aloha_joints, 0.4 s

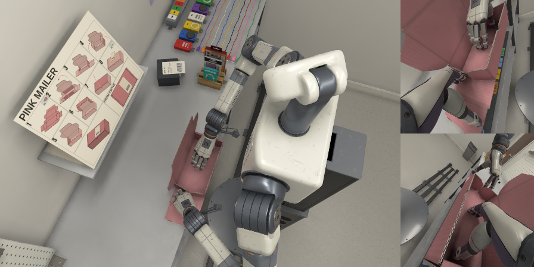R joints 34 45 -95 105 40 -24 -15, 291 -75 775, 8 2 -100, 7 100 2, 96, tips 15 -12 123, 21 106 124, 4 108 125, -13 107 122, -28 105 102. L joints -25 35 -24 114 29 -40 -17, 285 164 789, 0 0 -100, -71 70 0, 96, tips 15 12 123, 20 -105 125, 4 -107 125, -13 -107 122, -28 -104 102. Torso joints 842. Base. Camera 163 411 2122, 13 -40 -91, -94 -33 1
[-0.444, 0.605, -0.411, 1.997, 0.505, -0.706, -0.302, 1.00, 0.015, 0.012, 0.123, 0.020, -0.105, 0.125, 0.004, -0.107, 0.125, -0.013, -0.107, 0.122, -0.028, -0.104, 0.102, 0.592, 0.782, -1.665, 1.830, 0.702, -0.419, -0.266, 1.00, 0.015, -0.012, 0.123, 0.021, 0.106, 0.124, 0.004, 0.108, 0.125, -0.013, 0.107, 0.122, -0.028, 0.105, 0.102, 0.842, 0.000, 0.000, 0.000]

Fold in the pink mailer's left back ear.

[-0.409, 0.444, -0.473, 2.007, 0.335, -0.809, -0.260, 1.00, 0.015, 0.012, 0.123, 0.021, -0.106, 0.124, 0.004, -0.106, 0.126, -0.013, -0.107, 0.122, -0.028, -0.104, 0.102, 0.582, 0.767, -1.663, 1.808, 0.695, -0.438, -0.255, 0.93, 0.019, -0.008, 0.123, 0.021, 0.106, 0.124, 0.004, 0.104, 0.127, -0.013, 0.107, 0.122, -0.028, 0.105, 0.102, 0.841, 0.000, 0.000, 0.000]
